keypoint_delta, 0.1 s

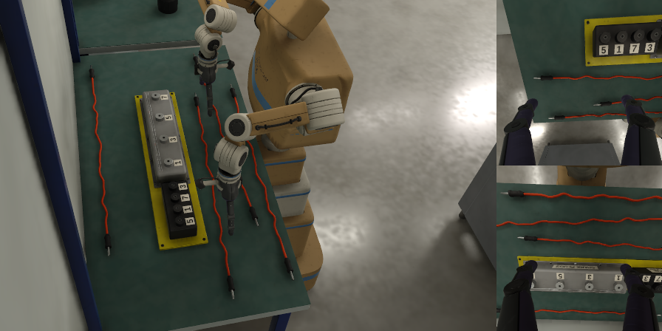R -20 1292 1379, 0 100 0, 22 0 -97, 126, tips 0 -74 146, 0 74 147. L 56 1288 927, 0 100 0, -22 0 97, 126, tips 0 75 146, 0 -74 147. Base. Camera 1501, 7 76 64, 100 -9 0

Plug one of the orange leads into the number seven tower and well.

R496501503499502489496498505t500510500i500490500 L502500500495498492496501510t500489500i500511500 B500500500
